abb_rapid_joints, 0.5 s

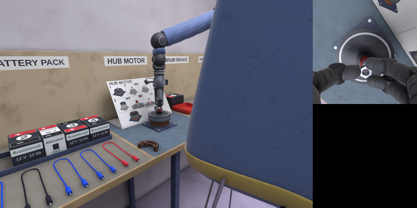R joints 118 60 -131 126 -69 1 -154, 583 -380 126, 0 0 -100, 60 -80 0, 7, tips 0 -18 158, 15 10 160, -15 14 160. Torso joints 713. Base. Camera 41 414 386, 56 -79 -25, -82 -58 -2
MoveAbsJ [117.9,59.6,-131.0,126.4,-68.8,1.2,-154.5], vmax, fine, tool0;
g_MoveTo 7.3;
Set_thumb [0.0,-17.9,158.1];
Set_index [15.2,9.7,159.7];
Set_middle [-15.2,14.3,159.8];
Set_torso [712.7];
Set_base [0.0,0.0,0.0];

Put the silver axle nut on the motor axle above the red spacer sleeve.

MoveAbsJ [117.5,59.4,-131.0,126.4,-68.5,0.6,-154.3], vmax, fine, tool0;
g_MoveTo 0.0;
Set_thumb [0.0,-15.6,157.2];
Set_index [15.2,7.8,158.7];
Set_middle [-15.2,11.7,158.7];
